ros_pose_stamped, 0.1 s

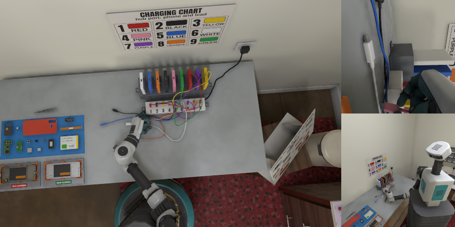R 410 -427 846, -26 -74 -62, 84 -49 24, 1, tips 17 36 106, 18 59 107, 6 44 63, -10 42 56, -22 42 51. Base. Camera 206 -383 2091, 13 -11 -99, -69 -72 -1
pose: {position: {x: 0.4101, y: -0.4271, z: 0.8460}, orientation: {x: 0.806, y: 0.401, z: -0.310, w: 0.305}}
gripper: {position: 0.0009}
thumb: {thumb_x: 0.0175, thumb_y: 0.0360, thumb_z: 0.1057}
index: {index_x: 0.0182, index_y: 0.0592, index_z: 0.1074}
middle: {middle_x: 0.0062, middle_y: 0.0445, middle_z: 0.0628}
ring: {ring_x: -0.0098, ring_y: 0.0421, ring_z: 0.0560}
little: {little_x: -0.0219, little_y: 0.0416, little_z: 0.0513}
base: {forward: 0.0000, left: 0.0000, turn_left: 0.000}

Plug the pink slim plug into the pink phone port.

pose: {position: {x: 0.4073, y: -0.4252, z: 0.8466}, orientation: {x: 0.806, y: 0.401, z: -0.310, w: 0.305}}
gripper: {position: 0.0005}
thumb: {thumb_x: 0.0189, thumb_y: 0.0439, thumb_z: 0.1015}
index: {index_x: 0.0196, index_y: 0.0522, index_z: 0.1033}
middle: {middle_x: 0.0062, middle_y: 0.0452, middle_z: 0.0622}
ring: {ring_x: -0.0106, ring_y: 0.0436, ring_z: 0.0554}
little: {little_x: -0.0217, little_y: 0.0422, little_z: 0.0506}
base: {forward: 0.0000, left: 0.0001, turn_left: 0.000}
